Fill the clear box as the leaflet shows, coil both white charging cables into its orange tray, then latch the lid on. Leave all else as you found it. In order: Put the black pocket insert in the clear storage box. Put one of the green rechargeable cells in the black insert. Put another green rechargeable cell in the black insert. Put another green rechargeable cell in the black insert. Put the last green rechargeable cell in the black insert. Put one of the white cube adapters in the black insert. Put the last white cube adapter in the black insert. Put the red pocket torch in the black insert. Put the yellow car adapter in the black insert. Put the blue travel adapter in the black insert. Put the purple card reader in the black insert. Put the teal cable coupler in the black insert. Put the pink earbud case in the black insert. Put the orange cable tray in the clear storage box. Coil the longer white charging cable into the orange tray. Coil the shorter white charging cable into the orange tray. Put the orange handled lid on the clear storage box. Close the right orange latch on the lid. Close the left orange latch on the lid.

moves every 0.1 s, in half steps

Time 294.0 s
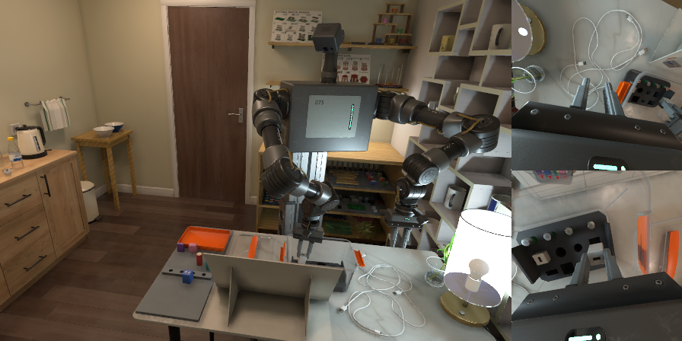C521 R552688499487599491401488511026e522589467 L629655475497600491400497505026e683554490

R497550498492500507500
R498524499
hold
hold
hold
R498502499
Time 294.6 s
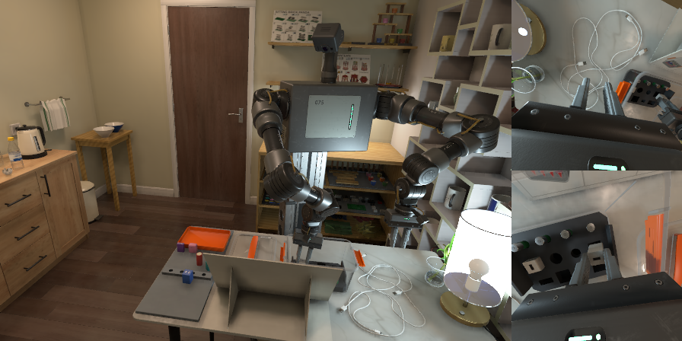C521 R551693499485598488402487512026e524594470 L629655475497600491400497505026e683554490

R500506500
R501510498
R501512498500498500500
R501512498
R500512500
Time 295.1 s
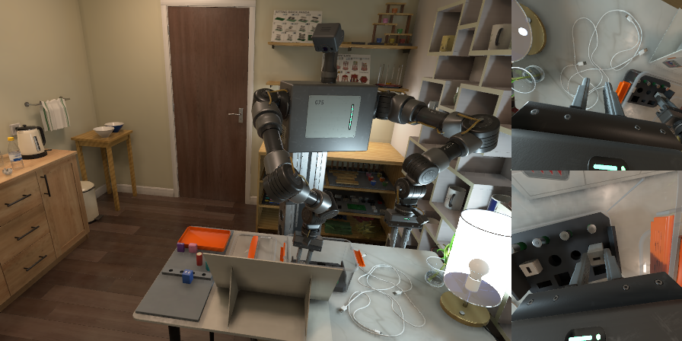C521 R552696498485598488401487511026e524595471 L629655475497600491400497505026e683554490

R502508501
R502504504
R504500505
R504500505
R503500502505500496500
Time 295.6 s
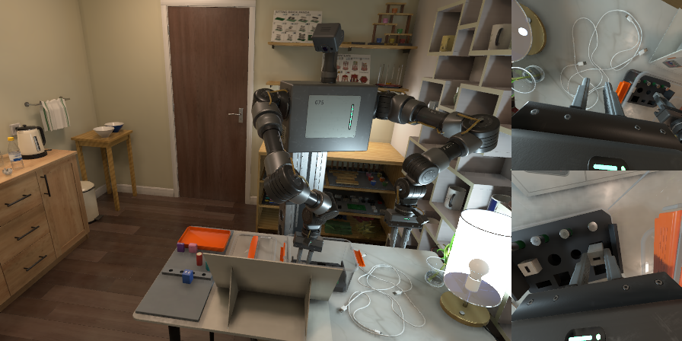C521 R552696499485598488401487511026e524596471 L629655475497600491400497505026e683554490

R501502498509500492500
R498504496511502488500
R496504495511500488500
R495506497510500490500
R497506498509500492500
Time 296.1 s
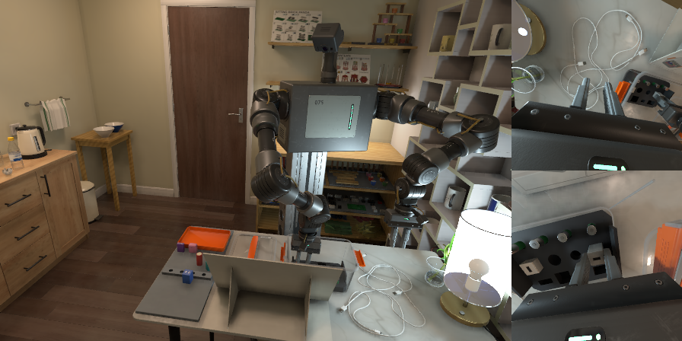C521 R552698498494600498401495510026e514594469 L629655475497600491400497505026e683554490

R498510499506500494500
R498510499505500496500
R498512499
R500510500
R500510500
